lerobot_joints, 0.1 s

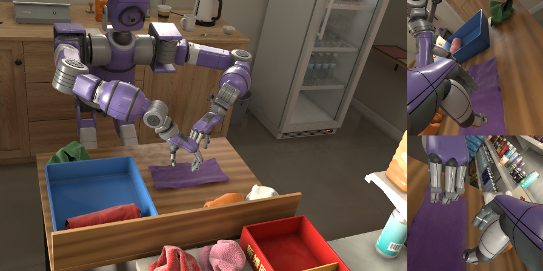R joints 131 12 -108 76 108 -37 -10, 577 117 87, 2 5 -100, 37 93 5, 50, tips 15 14 124, 21 79 125, 4 79 125, -13 80 122. L joints 114 74 -87 115 103 -48 -37, 484 213 83, 15 -2 -99, -36 93 -7, 50, tips 15 -14 124, 21 -79 125, 4 -79 126, -12 -79 122. Torso joints 339. Base. Camera 1634 -404 927, -75 41 -52, 39 91 16
{"right_j1.pos": 130.5, "right_j2.pos": 12.0, "right_j3.pos": -107.5, "right_j4.pos": 76.5, "right_j5.pos": 108.3, "right_j6.pos": -36.9, "right_j7.pos": -10.5, "right_grip.pos": 52, "right_thumb_x.pos": 14.8, "right_thumb_y.pos": 14.1, "right_thumb_z.pos": 124.4, "right_index_x.pos": 20.9, "right_index_y.pos": 79.1, "right_index_z.pos": 125.3, "right_middle_x.pos": 3.7, "right_middle_y.pos": 79.4, "right_middle_z.pos": 125.1, "right_ring_x.pos": -12.6, "right_ring_y.pos": 79.6, "right_ring_z.pos": 121.6, "left_j1.pos": 114.3, "left_j2.pos": 74.1, "left_j3.pos": -86.7, "left_j4.pos": 114.8, "left_j5.pos": 103.0, "left_j6.pos": -47.7, "left_j7.pos": -37.4, "left_grip.pos": 52, "left_thumb_x.pos": 15.1, "left_thumb_y.pos": -14.3, "left_thumb_z.pos": 124.4, "left_index_x.pos": 21.3, "left_index_y.pos": -79.0, "left_index_z.pos": 125.2, "left_middle_x.pos": 4.0, "left_middle_y.pos": -79.3, "left_middle_z.pos": 125.5, "left_ring_x.pos": -12.1, "left_ring_y.pos": -79.3, "left_ring_z.pos": 121.9, "t1.pos": 338.7, "forward.pos": 0.0, "left.pos": 0.0, "turn_left.pos": 0.0}

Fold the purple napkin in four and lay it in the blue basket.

{"right_j1.pos": 124.7, "right_j2.pos": 6.5, "right_j3.pos": -101.3, "right_j4.pos": 65.2, "right_j5.pos": 113.5, "right_j6.pos": -44.7, "right_j7.pos": -27.6, "right_grip.pos": 53, "right_thumb_x.pos": 14.8, "right_thumb_y.pos": 13.9, "right_thumb_z.pos": 124.4, "right_index_x.pos": 20.9, "right_index_y.pos": 79.1, "right_index_z.pos": 125.3, "right_middle_x.pos": 3.7, "right_middle_y.pos": 79.4, "right_middle_z.pos": 125.0, "right_ring_x.pos": -12.6, "right_ring_y.pos": 79.4, "right_ring_z.pos": 121.6, "left_j1.pos": 113.0, "left_j2.pos": 70.2, "left_j3.pos": -86.2, "left_j4.pos": 112.5, "left_j5.pos": 104.8, "left_j6.pos": -49.9, "left_j7.pos": -46.2, "left_grip.pos": 52, "left_thumb_x.pos": 15.1, "left_thumb_y.pos": -14.1, "left_thumb_z.pos": 124.4, "left_index_x.pos": 21.2, "left_index_y.pos": -79.0, "left_index_z.pos": 125.1, "left_middle_x.pos": 4.1, "left_middle_y.pos": -79.4, "left_middle_z.pos": 125.5, "left_ring_x.pos": -12.1, "left_ring_y.pos": -79.3, "left_ring_z.pos": 121.9, "t1.pos": 338.8, "forward.pos": 0.0, "left.pos": 0.1, "turn_left.pos": 0.0}
